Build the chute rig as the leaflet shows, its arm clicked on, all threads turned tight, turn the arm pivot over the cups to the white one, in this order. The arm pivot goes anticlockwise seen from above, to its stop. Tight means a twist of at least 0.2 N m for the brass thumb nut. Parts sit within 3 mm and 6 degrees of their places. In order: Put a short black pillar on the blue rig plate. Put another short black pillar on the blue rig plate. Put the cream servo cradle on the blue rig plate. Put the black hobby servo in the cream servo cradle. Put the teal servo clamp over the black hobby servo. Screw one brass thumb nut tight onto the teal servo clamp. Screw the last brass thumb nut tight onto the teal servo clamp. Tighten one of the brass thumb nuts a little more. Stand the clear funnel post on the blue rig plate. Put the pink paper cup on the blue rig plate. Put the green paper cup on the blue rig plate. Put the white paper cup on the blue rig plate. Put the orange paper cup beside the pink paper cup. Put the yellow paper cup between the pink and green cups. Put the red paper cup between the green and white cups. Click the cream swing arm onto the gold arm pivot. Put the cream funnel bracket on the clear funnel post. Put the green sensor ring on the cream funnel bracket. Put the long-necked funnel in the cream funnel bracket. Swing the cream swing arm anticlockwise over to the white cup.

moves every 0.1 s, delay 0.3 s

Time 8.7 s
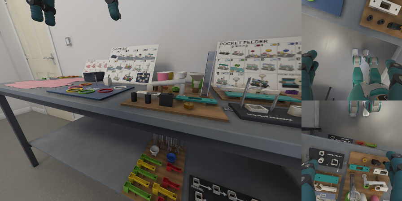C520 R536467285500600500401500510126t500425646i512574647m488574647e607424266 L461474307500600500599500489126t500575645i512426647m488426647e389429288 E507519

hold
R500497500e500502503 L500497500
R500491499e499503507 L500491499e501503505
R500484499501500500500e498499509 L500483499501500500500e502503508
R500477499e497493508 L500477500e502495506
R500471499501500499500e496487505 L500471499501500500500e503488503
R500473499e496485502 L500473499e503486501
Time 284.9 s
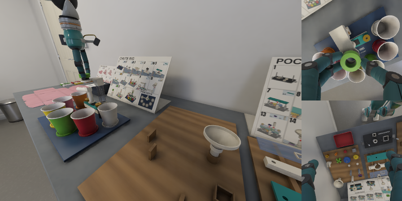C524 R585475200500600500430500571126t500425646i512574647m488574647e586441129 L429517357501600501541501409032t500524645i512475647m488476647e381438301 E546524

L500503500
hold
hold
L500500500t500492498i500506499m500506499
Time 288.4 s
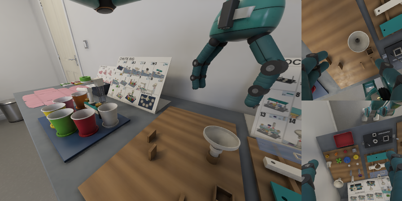C524 R585476200500600500430500571126t500425646i512574647m488574647e586442129 L536519298500600500540500408091t500555646i512446646m488447647e470467332 E546524

L499514500
hold
hold
hold
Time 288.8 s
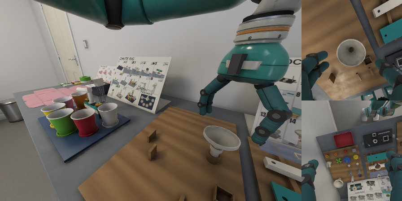C524 R585475200500600500430500571126t500425646i512574647m488574647e586442128 L539533296500600499541499409091t500555646i512446646m488447647e472474331 E546524

L500509501
L500518501
L500520500
L500516500
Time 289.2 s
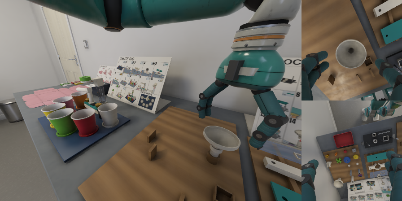C524 R585475200500600500430500571126t500425646i512574647m488574647e586442128 L539535297501600499541499409091t500555646i512446646m488447647e471475331 E546524

L500509499
hold
hold
hold
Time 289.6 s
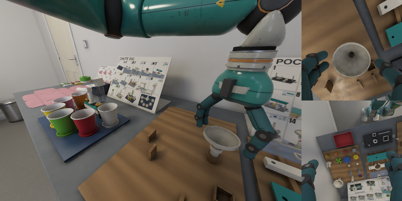C524 R585475200500600500430500571126t500425646i512574647m488574647e586442128 L539542297500600499541499409091t500555646i512446646m488447647e471478331 E546524

Lt500493499i500506500m500504499
hold
Lt500494500m500504500
Li500506500m500505500
Li500506500m500506500
Lm500505500
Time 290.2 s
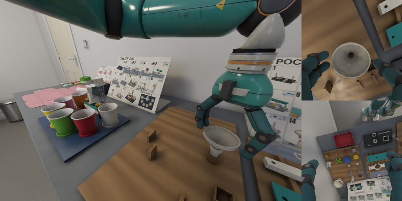C524 R585475200500600500430500571126t500425646i512574647m488574647e586442128 L539542297501600499541499409081t500549645i512451646m488451646e472478331 E546524

Lt500498500i500505500m500505500
Lt500497500i500505500m500505500
Lt500497500i500505500m500505500
Lt500501500i500501500m500505500
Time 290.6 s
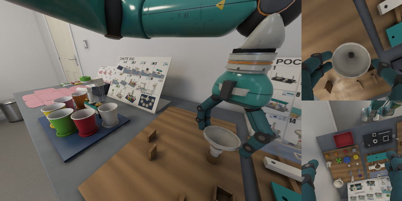C524 R585475200500600500430500571126t500425646i512574647m488574647e586442128 L539542297501600499541499409075t500548646i512456646m488456646e471478331 E546524

Lt500498500i500502500m500502500
Lt500493500i500505500m500504500
L500500500500501500500t500487499i500508499m500507499
hold
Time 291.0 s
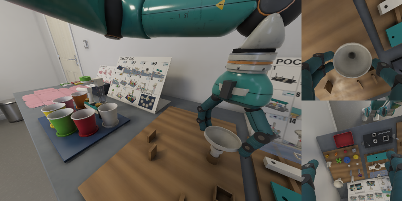C524 R585475200500600500430500571126t500425646i512574647m488574647e586442128 L539542297501600499541499409072t500548646i512459646m488459647e471478331 E546524

Lt500487499i500510499m500509499
Lm500510499
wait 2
L500490500
L499479501
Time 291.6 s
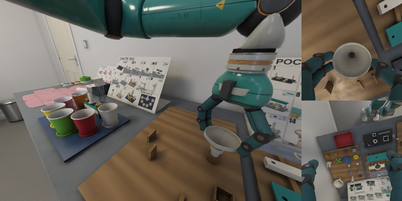C524 R585475200500600500430500571126t500425646i512574647m488574647e586442128 L539542297501600499540499408069t500545645i512460646m488460646e471478331 E546524

L495476503
L488479506
L478483511
L468485515
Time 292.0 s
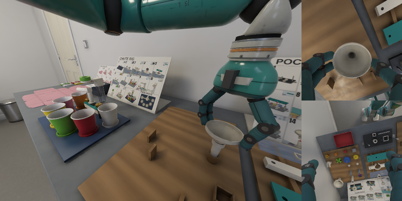C524 R585475200500600500430500571126t500425646i512574647m488574647e586442128 L538535297501600500540499408069t500545645i512460646m488460646e470474332 E546524

L458484520
L451482523
L448481524e442479505
L448480525501500501500
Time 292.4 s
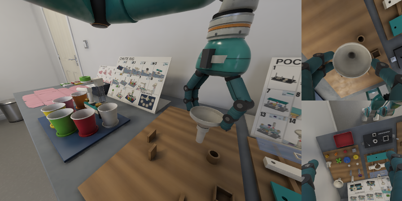C524 R585476200500600500430500571126t500425646i512574647m488574647e586442128 L524528304501600500540499408069t500545645i512460646m488460646e455469336 E546524

L448480525
L448480525
L448481525
L448481524
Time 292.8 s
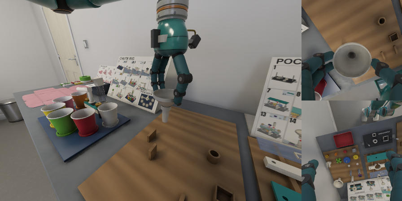C524 R585475200500600500430500571126t500425646i512574647m488574647e586441128 L501519315501600501540500408069t500545645i512460646m488460646e429460336 E546524

L448480524
L448480525
L448480525
L448480525
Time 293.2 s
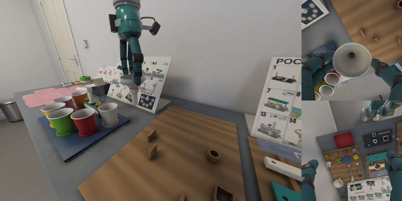C524 R585475200500600500430500571126t500425646i512574647m488574647e586442128 L478510326501600500540500408069t500545645i512460646m488460646e402450325 E546524

L448480525
L448480525e475487465
L448481525e479492470
L448481524501500501500e484494474
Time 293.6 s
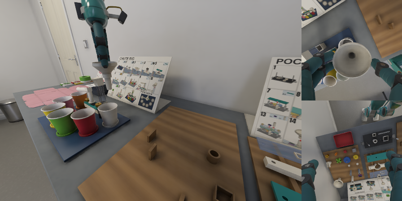C524 R585475200500600500430500571126t500425646i512574647m488574647e586442128 L455501337502600500540500408069t500545645i512460646m488460646e385440307 E546524

L451482523
L457484520
L465488516
L474494512
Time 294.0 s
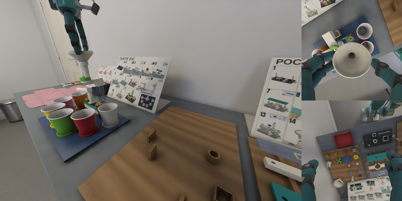C524 R585476200500600500430500571126t500425646i512574647m488574647e586442128 L432493348502600501540500408069t500545645i512460646m488460646e377437295 E546524

L485504507
L494512503
L499510501
L500504500
